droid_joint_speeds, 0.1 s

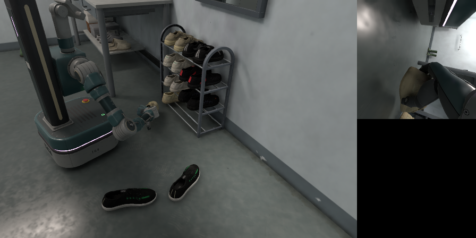R joints 5 44 -30 96 106 -49 -149, 450 -99 100, 68 46 -57, -55 84 1, 65, tips 28 2 124, 20 85 127, 3 80 127, -14 77 123, -27 75 109. Torso joints 52. Base. Camera -405 -1289 1057, 58 58 -57, 72 -70 2

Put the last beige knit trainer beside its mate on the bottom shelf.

[0.29, 0.46, -0.27, 0.73, -0.59, 0.23, 1.51, 0.47, 0.000, 0.000, 0.000, 0.000, 0.000, 0.000, 0.000, 0.000, 0.000, 0.000, 0.000, 0.000, 0.000, 0.000, 0.000, 0.002, 0.000, 0.000, 0.00]
